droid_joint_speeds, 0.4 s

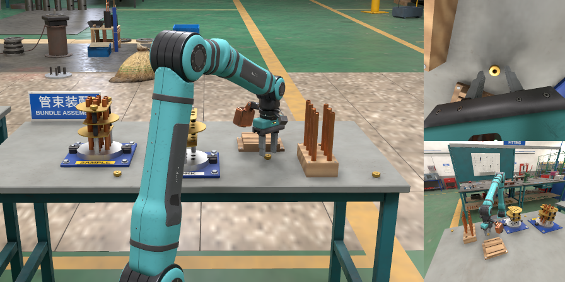R joints 52 9 105 0 66 -72, 470 -519 30, 0 0 -100, -35 94 0, 44. Base. Camera -1176 277 680, 89 -32 -32, -34 -94 0

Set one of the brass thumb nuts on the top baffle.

[0.00, 0.01, 0.02, 0.00, -0.03, 0.00, 0.60, 0.000, 0.000, 0.000]
